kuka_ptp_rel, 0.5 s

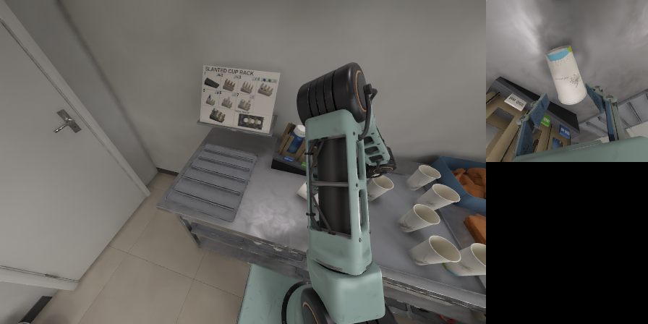R joints -25 47 -55 116 77 63 43, 497 -38 960, 20 36 -91, -87 49 0, 88. Torso joints 434. Base. Head 17 47. Camera -4 158 1570, 65 20 -73, 29 -96 0

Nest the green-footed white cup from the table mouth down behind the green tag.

PTP_REL {A1 31.58, A2 13.66, A3 14.60, A4 -4.84, A5 9.42, A6 22.72, A7 -27.64}
